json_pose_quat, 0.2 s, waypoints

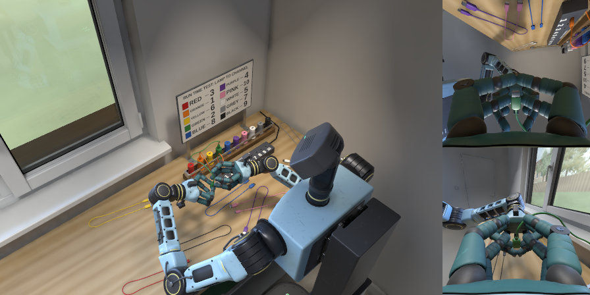R 421 87 263, 26 96 12, 96 -27 7, 21, tips 18 -18 131, 19 19 131, -19 19 131, -19 -18 131. L 428 95 199, -21 -90 -38, 96 -26 9, 0, tips 19 7 108, 19 -7 108, -19 -15 109, -19 14 109. Base. Camera -286 624 1294, 56 -44 -70, -64 -77 -2
{"right": {"position": [0.421, 0.087, 0.263], "rotation": [0.434, -0.513, -0.419, -0.611], "gripper": 0.021, "thumb": [0.018, -0.018, 0.131], "index": [0.019, 0.019, 0.131], "middle": [-0.019, 0.019, 0.131], "ring": [-0.019, -0.018, 0.131]}, "left": {"position": [0.428, 0.095, 0.199], "rotation": [0.366, 0.675, 0.485, -0.420], "gripper": 0.000, "thumb": [0.019, 0.007, 0.108], "index": [0.019, -0.007, 0.108], "middle": [-0.019, -0.015, 0.109], "ring": [-0.019, 0.014, 0.109]}, "base": [0.000, 0.000, 0.000]}

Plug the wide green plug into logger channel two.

{"right": {"position": [0.421, 0.088, 0.263], "rotation": [0.431, -0.517, -0.422, -0.607], "gripper": 0.020, "thumb": [0.018, -0.019, 0.131], "ring": [-0.019, -0.019, 0.131]}, "left": {"position": [0.429, 0.095, 0.199], "rotation": [0.366, 0.674, 0.485, -0.421], "index": [0.019, -0.006, 0.108], "middle": [-0.019, -0.013, 0.108], "ring": [-0.019, 0.012, 0.108]}}
